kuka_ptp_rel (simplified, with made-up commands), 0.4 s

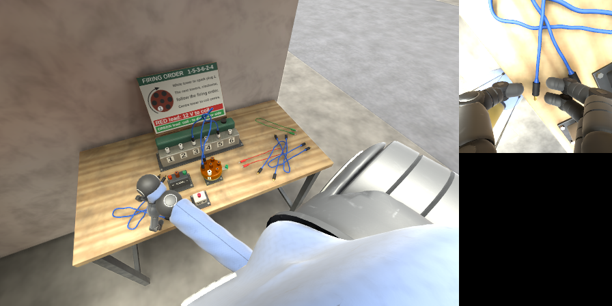R joints 0 0 -19 113 2 -111 70, 579 -54 29, 2 3 -100, 62 -79 0, 36, tips 0 -32 158, 15 27 160, -15 27 160. Torso joints 938. Base. Head -38 50. Camera 114 -52 900, 50 -40 -77, -62 -78 0

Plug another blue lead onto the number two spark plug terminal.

PTP_REL {A1 -0.01, A2 0.01, A3 0.10, A4 -2.41, A5 0.06, A6 0.99, A7 -0.29}
GRIP(23.3)
SET_thumb({thumb_x 0.0, thumb_y 9.9, thumb_z -3.5})
SET_index({index_x 0.0, index_y -5.1, index_z -2.1})
SET_middle({middle_x 0.0, middle_y -6.1, middle_z -2.1})
